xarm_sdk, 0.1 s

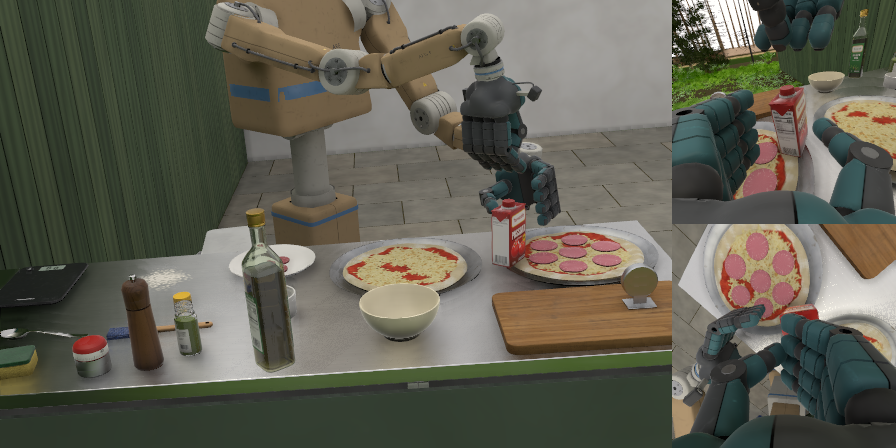R 716 -57 232, 8 13 -99, -3 -99 -13, 0, tips 0 -9 178, 43 6 183, 14 6 183, -14 6 183, -43 6 183. L 703 0 115, 51 -86 -7, -86 -50 -13, 77, tips 0 54 180, 43 -49 184, 14 -49 184, -14 -49 184, -43 -49 184. Camera 1755 -1454 741, -71 62 -34, 68 73 -10
right.set_servo_cartesian([715.9, -57.3, 232.5, -172.6, -4.2, -2.5])
right.set_gripper_position(0)
right.move_thumb(0.0, -9.0, 178.0)
right.move_index(42.7, 6.4, 182.8)
right.move_middle(14.2, 6.4, 182.8)
right.move_ring(-14.2, 6.4, 182.8)
right.move_little(-42.7, 6.4, 182.7)
left.set_servo_cartesian([702.6, 0.3, 115.1, -120.3, -81.6, -119.3])
left.set_gripper_position(419)
left.move_thumb(0.0, 53.7, 180.4)
left.move_index(42.7, -49.1, 183.8)
left.move_middle(14.2, -49.1, 183.8)
left.move_ring(-14.2, -49.1, 183.8)
left.move_little(-42.7, -49.1, 183.8)

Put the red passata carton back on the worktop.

right.set_servo_cartesian([715.2, -58.6, 229.6, -172.8, -5.9, -2.0])
right.set_gripper_position(428)
right.move_thumb(0.0, -61.0, 181.0)
right.move_index(42.7, 51.4, 184.8)
right.move_middle(14.2, 60.4, 183.8)
right.move_ring(-14.2, 60.4, 183.8)
right.move_little(-42.7, 51.4, 184.8)
left.set_servo_cartesian([695.5, 10.8, 115.5, -120.1, -81.6, -119.6])
left.set_gripper_position(420)
left.move_thumb(0.0, 54.0, 179.6)
left.move_index(42.7, -50.4, 183.8)
left.move_middle(14.2, -50.4, 183.8)
left.move_ring(-14.2, -49.4, 183.8)
left.move_little(-42.7, -49.4, 183.8)
